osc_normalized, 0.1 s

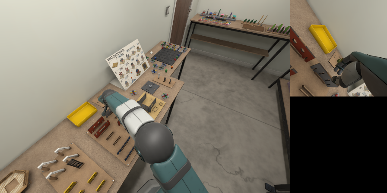R 70 747 97, 26 9 -96, -33 94 0, 14, tips 15 32 124, 23 61 126, 6 61 125. Base. Head 52 50. Camera -13 234 732, 39 51 -77, 79 -61 0

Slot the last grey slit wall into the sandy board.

[0.001, 0.002, -0.006, 0.000, 0.000, 0.000, 0.71, 0.000, 0.000, 0.000, 0.000, 0.000, 0.000, 0.000, 0.000, 0.000, 0.000, 0.000, 0.000, 0.000, 0.000]
